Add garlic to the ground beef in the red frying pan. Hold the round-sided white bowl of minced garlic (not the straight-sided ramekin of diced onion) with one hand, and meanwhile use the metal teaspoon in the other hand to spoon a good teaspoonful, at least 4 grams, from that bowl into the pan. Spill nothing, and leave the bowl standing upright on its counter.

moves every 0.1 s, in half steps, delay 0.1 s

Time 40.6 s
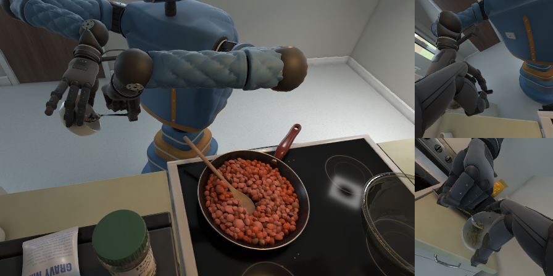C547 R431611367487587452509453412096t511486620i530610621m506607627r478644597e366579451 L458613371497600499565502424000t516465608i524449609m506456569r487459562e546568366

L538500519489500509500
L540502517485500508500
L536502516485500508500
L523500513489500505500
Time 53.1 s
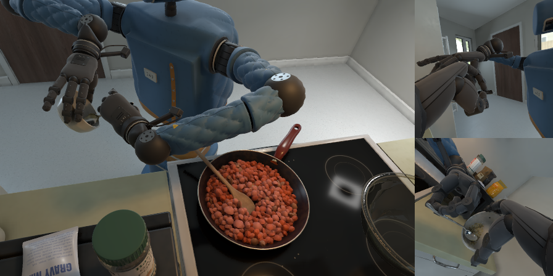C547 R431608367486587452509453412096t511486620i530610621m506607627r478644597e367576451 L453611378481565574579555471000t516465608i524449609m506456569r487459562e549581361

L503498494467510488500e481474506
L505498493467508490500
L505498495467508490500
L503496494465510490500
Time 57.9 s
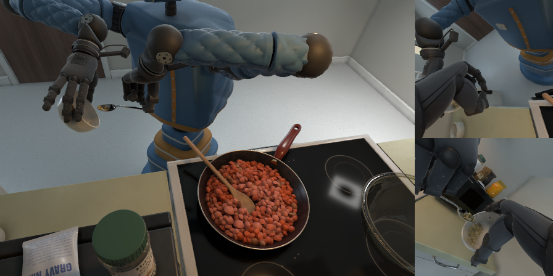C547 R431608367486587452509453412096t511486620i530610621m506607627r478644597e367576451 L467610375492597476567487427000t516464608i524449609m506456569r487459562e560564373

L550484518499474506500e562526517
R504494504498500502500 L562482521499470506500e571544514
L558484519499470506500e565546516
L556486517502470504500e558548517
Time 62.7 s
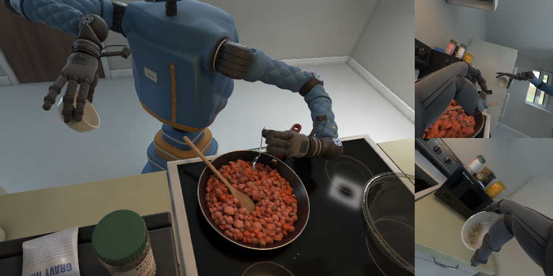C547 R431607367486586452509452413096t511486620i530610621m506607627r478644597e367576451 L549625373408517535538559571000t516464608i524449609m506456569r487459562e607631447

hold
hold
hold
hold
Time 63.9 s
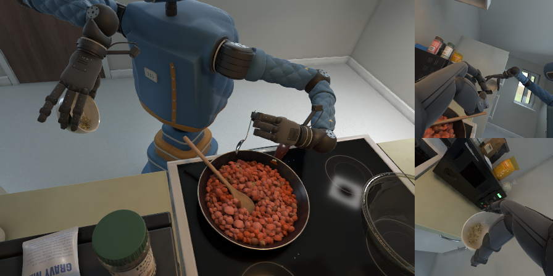C547 R431607366470594486491483402096t511486620i530610621m506607627r478644597e382567443 L538613377413514547545559567000t516464608i524449609m506456569r487459562e609625443

R500498496527520509500 L468462512500510502500e501498474
R500496496525518511500 L468462512502510502500e501498474
R500496498525518511500 L466460514502512502500e502496470
R500498498523518509500 L466462514500512504500
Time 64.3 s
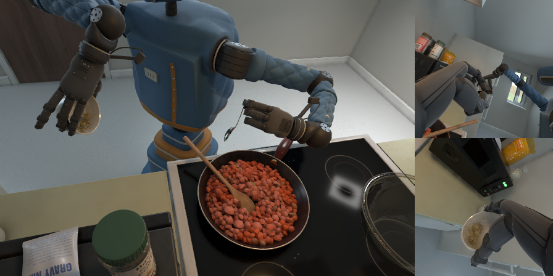C547 R431608366463592511477502403096t511486620i530610621m506607627r478644597e394565437 L532605379417512554550559563000t516464608i524449609m506456569r487459562e610623439

R500498498517514506500 L458468513500510504500
R500498502512508503500 L446474516502510502500
R500496504504502502500 L431482518502512502500e498494449
R500496504496496500500 L421490521502512504500e495496441
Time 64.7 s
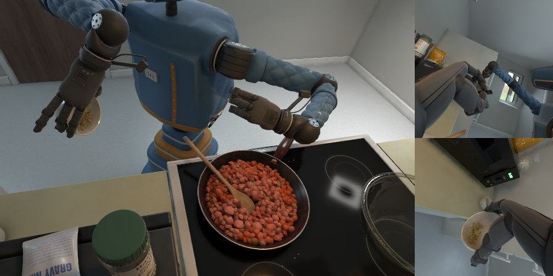C547 R431608366461588526468513406096t511486620i530610621m506607627r478644597e403566433 L521599382422510561554560559000t516464608i524449609m506456569r487459562e610622432

R500496504490494497500 L415492520502512504500e492490431
R497496506488494497500 L413494522502514502500e487486420
R497496506488494497500 L413494522502514502500e480478411
R499496506490492497500 L413494520502512502500e473472406
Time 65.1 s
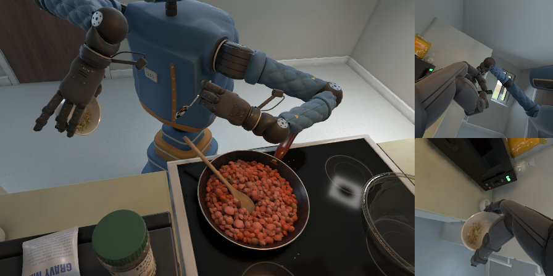C547 R431608366461590518472507404096t511486620i530610621m506607627r478644597e400565435 L503598387429507570559561554000t516464608i524449609m506456569r487459562e608620417

R499496506488492497500 L415496518502512502500e467460403
R499496506487490494500 L422496515502512502500e459446403
R499494508483488494500 L432496510500510502500
R497496510479486493500 L443498503500508502500
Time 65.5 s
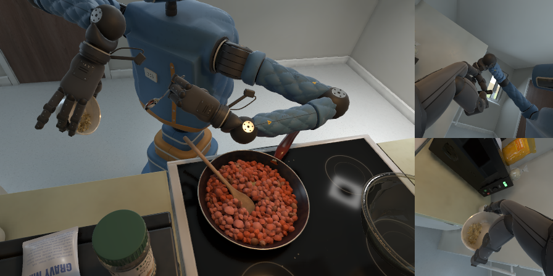C547 R431608366464593507479499402096t511486620i530610621m506607627r478644597e394565437 L485597390436505577563561548000t516464608i524449609m506456569r487459562e601611396

R499496510477482491500 L452496500502508502500
R499496510475480491500 L456498499502508502500
R497494510473482491500 L460498495502508502500
R497496510473482491500 L460496495502508502500
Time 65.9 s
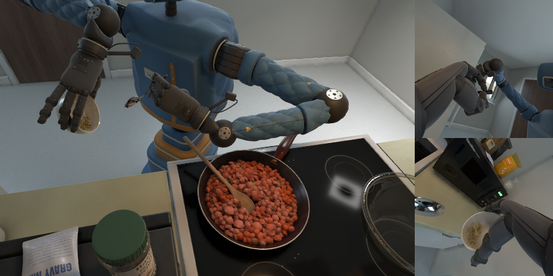C547 R431608366470594485492481402096t511486620i530610621m506607627r478644597e384566442 L475597389441504581565562544000t516464608i524449609m506456569r487459562e591603382

R497498510473480491500 L460498497502508500500
R497498510473480491500 L460498497502508500500
R497498510473480491500 L458498497502508502500
R497498510475482491500 L462498498502508502500
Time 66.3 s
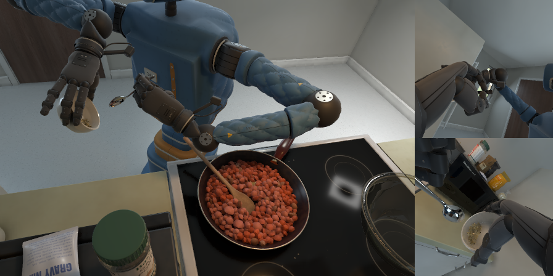C547 R431607367480590461504461408096t511486620i530610621m506607627r478644597e373571448 L466597388447502585567562541000t516464608i524449609m506456569r487459562e580598372

R497498508485490494500 L476498499
hold
hold
R502496502
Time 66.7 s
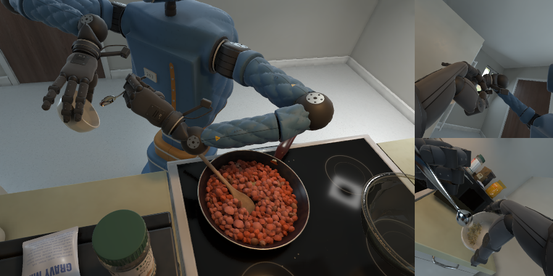C547 R431608367486586452509452412096t511486620i530610621m506607627r478644597e367575452 L462597387449501586568562540000t516464608i524449609m506456569r487459562e574597368

hold
hold
hold
hold
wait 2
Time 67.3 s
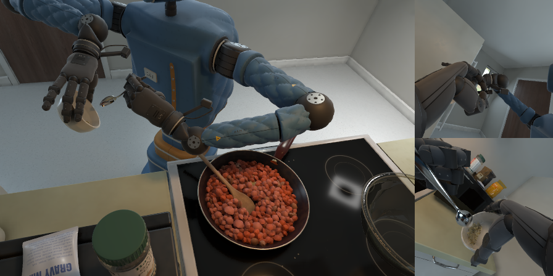C547 R431607367486587452508453412096t511486620i529610621m506607627r478644597e367575452 L462597387449501586568562540000t516464608i524449609m506456569r487459562e574597368

hold
hold
L482504496500502500500
L463514490500504500500
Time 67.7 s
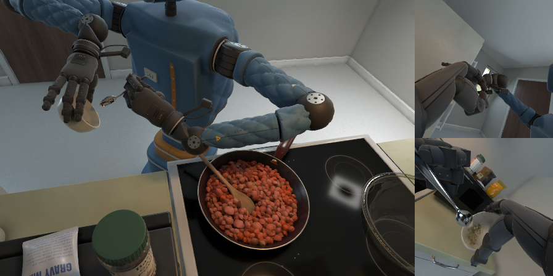C547 R431607367486587452508453412096t511486620i529610621m506607627r478644597e367575452 L462597387449501586568562540000t516464608i524449609m506456569r487459562e574597368

L455518489500506500500
L459516491
L466514494500502500500
L474512499
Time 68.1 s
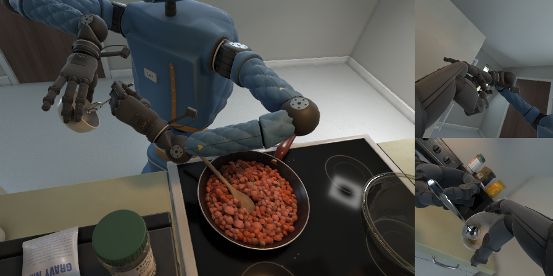C547 R431608367486587452508453412096t511486620i529610621m506607627r478644597e367575452 L453601384452500588569562537000t516464608i524449609m506456569r487459562e563597363

L482512502
L486510502
L488506501
L492502501
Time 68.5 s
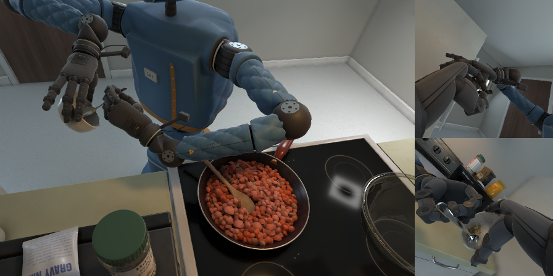C547 R431607367486587452508453412096t511486620i529610621m506607627r478644597e367575452 L449604383452500588569562537000t516464608i524449609m506456569r487459562e558598360

L496500502500500500500
hold
hold
hold
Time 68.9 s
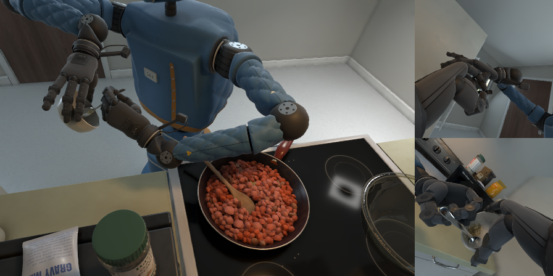C547 R431607367486587452508453412096t511486620i529610621m506607627r478644597e367575452 L448605383452500588569562537000t516464608i524449609m506456569r487459562e557599360

hold
hold
hold
hold
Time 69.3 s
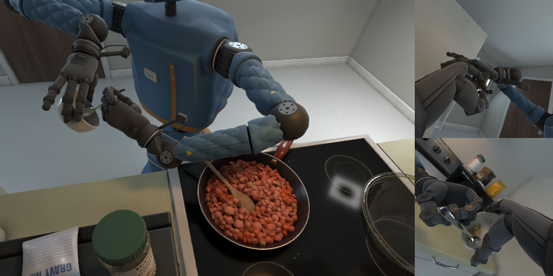C547 R431607367486587452508453412096t511486620i529610621m506607627r478644597e367575452 L448605383452500588569562537000t516464608i524449609m506456569r487459562e557599360

L498498502
hold
L498498504
hold
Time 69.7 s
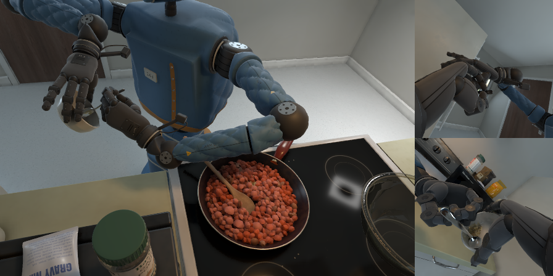C547 R431608367486587452508453412096t511486620i529610621m506607627r478644597e367575452 L448605383452500588569562537000t516464608i524449609m506456569r487459562e557599360

hold
hold
hold
hold
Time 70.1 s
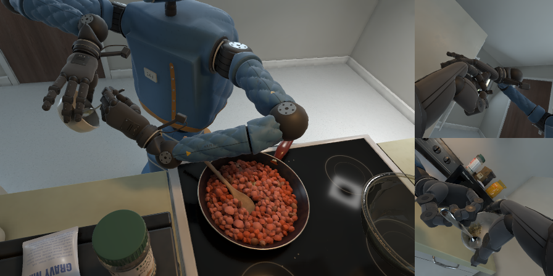C547 R431607367486587452508453412096t511486620i529610621m506607627r478644597e367575452 L447605383452500588569562537000t516464608i524449609m506456569r487459562e556599360

hold
L500498502
L502500500489504495500
L504502498475508489500
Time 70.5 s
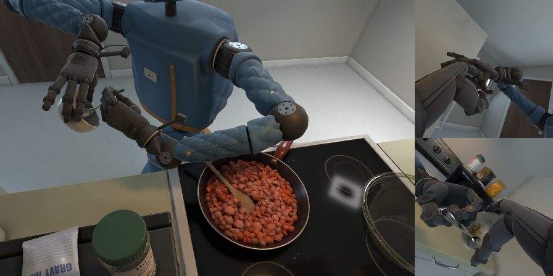C547 R431608367486587452508453412096t511486620i529610621m506607627r478644597e367575452 L447605383453501588570562537000t516464608i524449609m506456569r487459562e556599360

L504502498469510486500
L504504498468510484500
L504504496468508484500
L504502496467508486500
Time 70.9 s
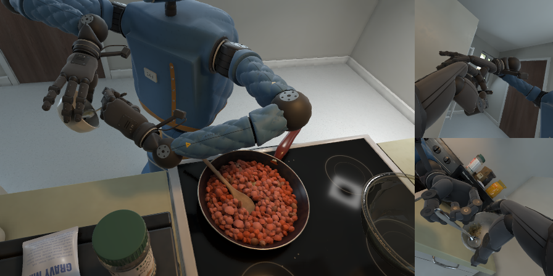C547 R431608367486587452508453412096t511486620i529610621m506607627r478644597e367575452 L449608382461526588578560517000t515464608i524449609m506456569r487459562e556591360

L504502496467510486500e488472503
L505502495467510488500
L505500493469510488500
L505500495467510488500
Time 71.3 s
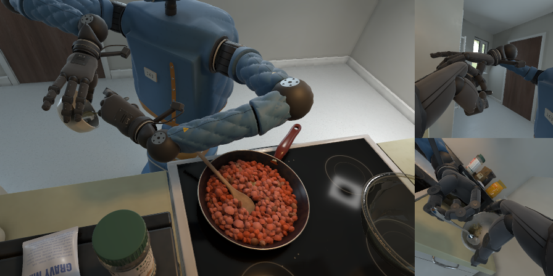C547 R431608367486587452509453412096t511486620i529610621m506607627r478644597e367575452 L450609380470550581584554497000t515464608i524449609m506456569r487459562e554584362

L504500496467508488500e483474504
L504500496467508490500
L505500495467508490500
L503500494467508490500e483474506
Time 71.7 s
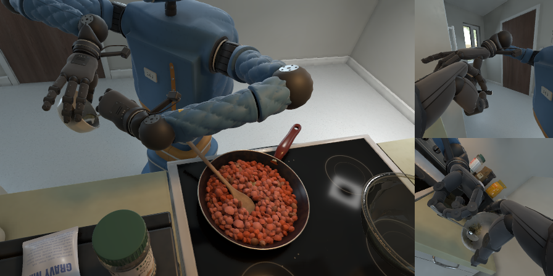C547 R431608367486587452509453412096t511486620i529610621m506607627r478644597e367575452 L452611378480571568588544479000t515464608i524449609m506456569r487459562e552577363

L502500496465508490500
L502500496465508490500e483476506
L503498494467510492500
L503500492466510494500
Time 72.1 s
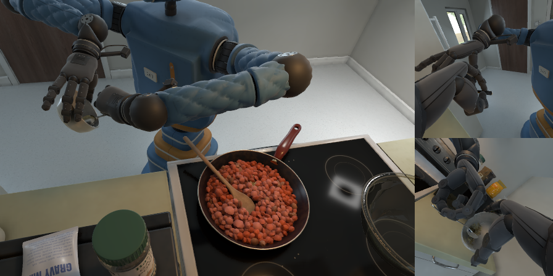C547 R431607367486587452508453412096t511486620i529610621m506607627r478644597e367575452 L453612375490587548589530464000t515464608i524449609m506456569r487459562e550571365

L503500492466510494500
L503498494467510492500
L503498492467510492500
L503498492466510494500e485482508
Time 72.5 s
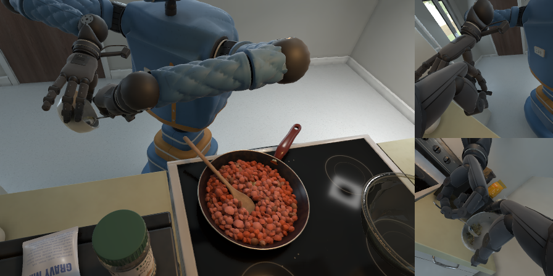C547 R431608367486587452508453412096t511486620i529610621m506607627r478644597e367575452 L454613372498597525586514452000t515464608i524449609m506456569r487459562e547564368

L503496492466512494500e487486507
L503496492467512492500e483480510
L501494492467512492500e483482510
L501496492467512492500e485488506
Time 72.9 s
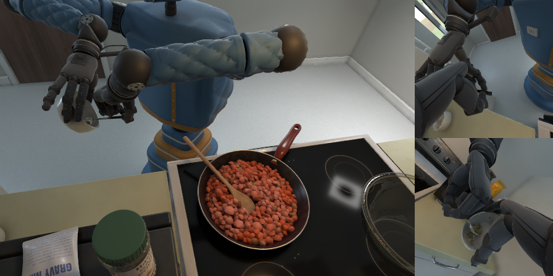C547 R431608367486587452508453412096t511486620i529610621m506607627r478644597e367575452 L455613369504600500582497443000t515464608i524449609m506456569r487459562e545559371

L501494490466512494500
L501494490468512494500
L501494490468512494500e485486508
L501492490468514494500e488494503
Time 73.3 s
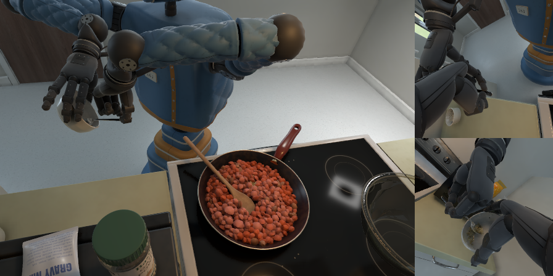C547 R431607367486587452508453412096t511486620i529610621m506607627r478644597e367575452 L455612365508596475576478438000t514464608i524449609m506456569r487459562e542555373

L499492490468514494500e487490505
L499492492468514494500e487484511
L500490496472512495500e489492507
L502492500476510495500e494502499
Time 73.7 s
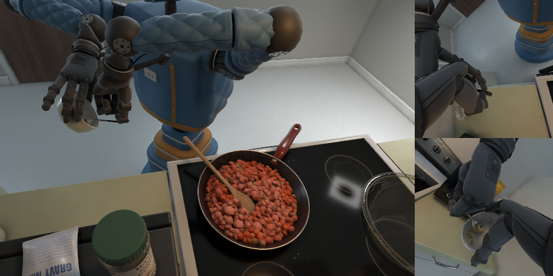C547 R431608367486587452508453412096t511486620i529610621m506607627r478644597e367575452 L455611361508587452568460438000t514464608i524449609m506456569r487459562e541553375

L505494509e498502498
L506494517
L506492519508498501500
L504494519518496504500
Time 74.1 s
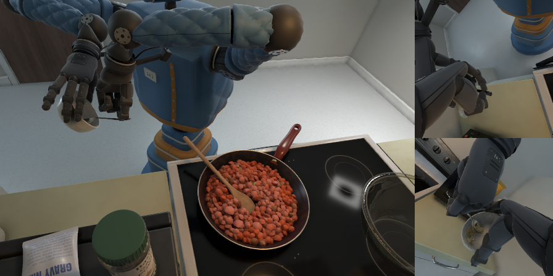C547 R431607367486587452508453412096t511486620i529610621m506607627r478644597e367575452 L456610363507584446565455439000t514464608i524449609m506456569r487459562e541552376

L502496514527494507500
L500494514533492508500
L500494514534492506500
L500494514534492506500
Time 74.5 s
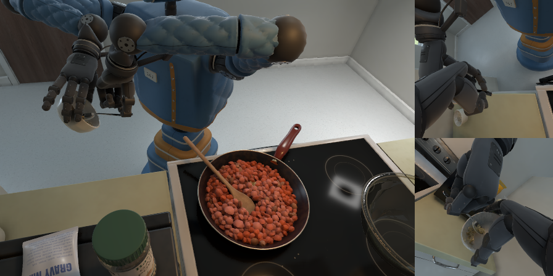C547 R431608367486587452508453412096t511486620i529610621m506607627r478644597e367575452 L456609367505593465570471435000t515464608i524449609m506456569r487459562e543556373

L500494514533492508500
L502494514531494508500
L510494515521496509500
L520496516509496509500
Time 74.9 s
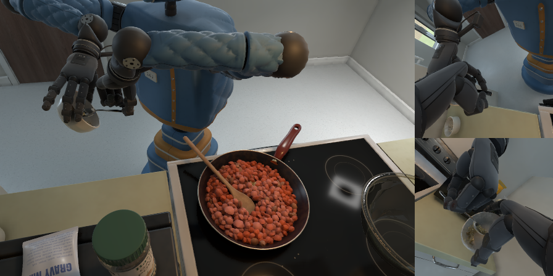C547 R431608367486587452508453412096t511486620i529610621m506607627r478644597e367575452 L456609370501599488574491434000t515464608i524449609m506456569r487459562e546562369

L530498520497498510500
L536500520487500509500
L538500519483500508500
L536498518485498508500
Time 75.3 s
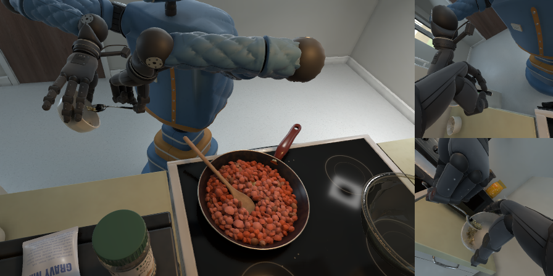C547 R431607367486587452508453412096t511486620i529610621m506607627r478644597e367575452 L463609373494599484576494435000t515464608i524449609m506456569r487459562e555565371

L521498513491500505500
L507498505
hold
hold
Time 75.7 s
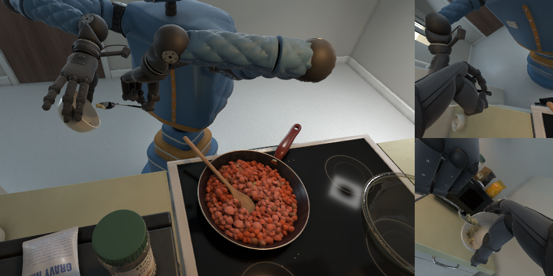C547 R431607367486587452508453412096t511486620i529610621m506607627r478644597e367575452 L467609375491597479576493435000t515464608i524449609m506456569r487459562e562566373

hold
hold
hold
L525492511500486504500
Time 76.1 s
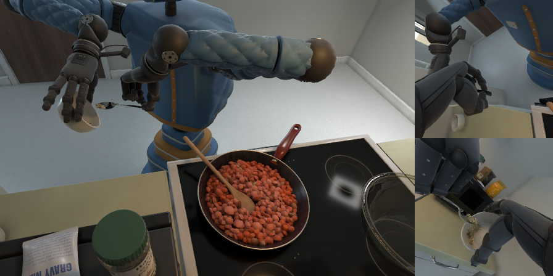C547 R431607367486587452508453412096t511486620i529610621m506607627r478644597e367575452 L467609375492597479576493435000t515464608i524449609m506456569r487459562e562566373

L550486518503474506500
L560484521503470508500e572540523
R502496504 L558486519503470508500e564552518
L556486517503470506500e560554519
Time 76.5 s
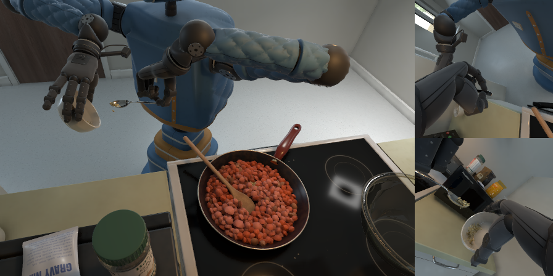C547 R431607367486587452509453412096t511486620i529610621m506607627r478644597e367575452 L477607378490597479587498450000t515464608i524449609m506456569r487459562e574571377

L559488515503472506500e558556523
L565492512504474504500e556566523
L572494506504476504500e549570526
L576500501502478502500e547574530
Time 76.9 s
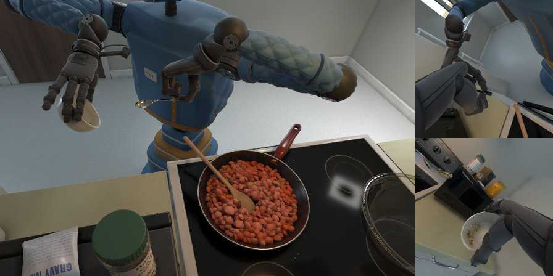C547 R431607367486587452508453412096t511486620i529610621m506607627r478644597e367575452 L491605380490597479595504470000t515464608i524449609m506456569r487459562e587584382

L583502498502478500500
L587504496502480498500
L587504494502480498500
L583506494502480498500
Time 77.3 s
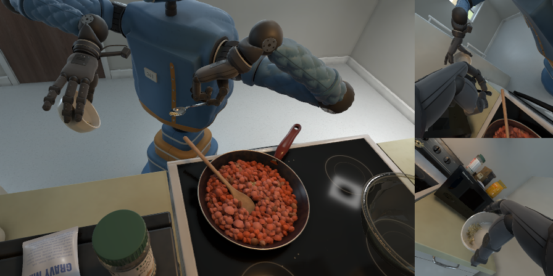C547 R431608367486587452508453412096t511486620i529610621m506607627r478644597e367575452 L510606379492597479599505486000t515464608i524449609m506456569r487459562e598601391

L581508494504480498500
L573514495506480501500
L565520498509480505500e519550557
L552526500513478508500e521544565
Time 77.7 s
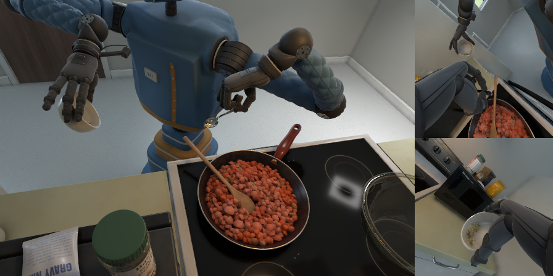C547 R431608367486587452508453412096t511486620i529610621m506607627r478644597e367575452 L527610377493598482600507503000t515464608i524449609m506456569r487459562e603616402

L544532501515476510500e515544564
L536536500517476512500
L534538500519476512500
L532538500520474515500
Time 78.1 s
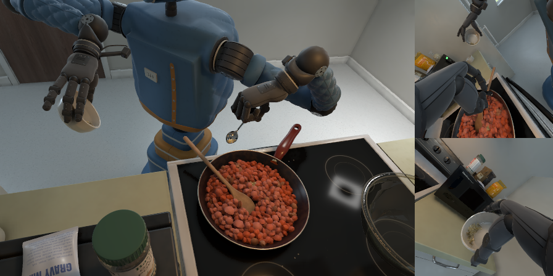C547 R431608367486587452508453412096t511486620i529610621m506607627r478644597e367575452 L536618377487599493597514522000t515464608i524449609m506456569r487459562e606626416

L532538500520474515500e495540556
L530536500518476514500e490538547
L529532497518478516500e492528547
L525524497520482518500e499510546
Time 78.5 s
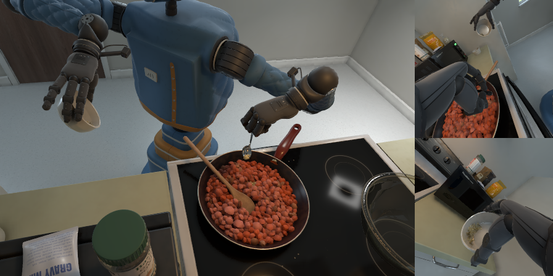C547 R431607367486587452508453412096t511486620i529610621m506607627r478644597e367575452 L543627376476597505588520542000t515464608i524449609m506456569r487459562e605635429

L521516496520486520500e503496543
L514508498519490522500e506486535
L510502499519494524500e507482527
L508496499519498526500e506482517
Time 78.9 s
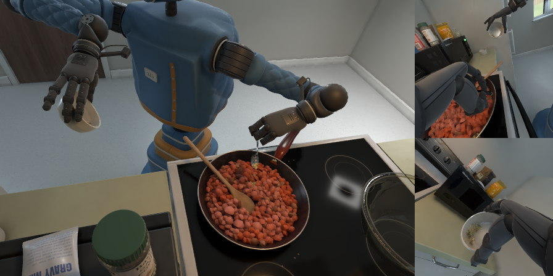C547 R431608367486587452508453412096t511486620i529610621m506607627r478644597e367575452 L547630375459590517580526554000t515464608i524449609m506456569r487459562e606636439

L506494499519498528500e505484513
L506494499519500530500e507480513
L506494499519500530500e507480511
L506494497519500528500e506482503
